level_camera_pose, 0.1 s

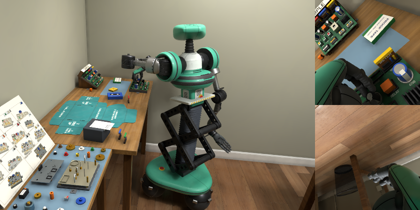R 633 1095 1692, 39 1 -92, 61 75 26, 96, tips 15 -12 123, 21 106 124, 4 106 125, -13 107 122, -28 104 102. L -121 689 2016, 2 100 -2, 99 -2 -16, 11, tips 15 -31 124, 24 -58 125, 6 -57 124, -10 -41 60, -22 -40 54. Base. Camera 1546, 3 41 91, 100 -7 0
R658774673539501408561575526096t500500500i500500500m500500500r500500500l500500500 L470672754502600498599498484011t500500500i500500500m500500500r500500500l500500500 B500500500

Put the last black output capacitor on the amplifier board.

L470673754502600498599498484000t499494499i500502499m500502499l501500499
